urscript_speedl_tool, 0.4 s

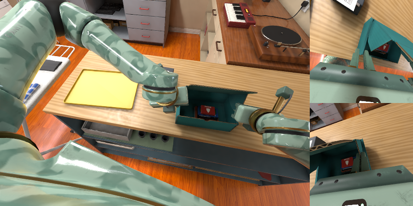R 311 409 263, 15 64 75, 97 4 -22, 2. L 69 411 274, 28 89 35, 96 -27 -8, 14. Base. Head 22 56. Camera 1384, 0 83 56, 100 0 0

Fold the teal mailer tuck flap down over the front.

speedl(in_tool([0.000, 0.000, 0.000, 0.00, 0.00, 0.00]), a=5) # right
rq_move(246) # right
speedl(in_tool([0.027, -0.010, -0.033, -0.43, -0.40, -0.39]), a=5) # left
rq_move(222) # left
set_base([0.000, 0.000, 0.000])
set_head([0.00, 0.00])
